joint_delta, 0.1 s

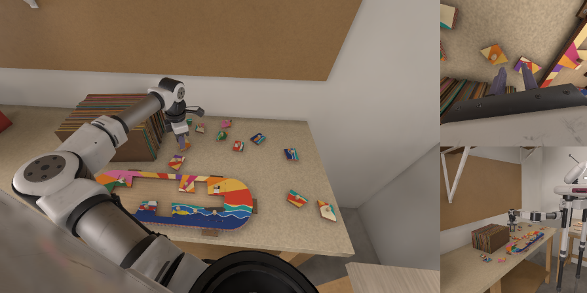R joints -89 96 93 91 86 88 38, 635 386 76, -3 2 -100, -63 -77 0, 32. Torso joints 683. Base. Head 25 47. Camera 242 34 594, 62 29 -73, 42 -91 0

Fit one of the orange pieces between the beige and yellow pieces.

R534478506409509480562500 B500500500
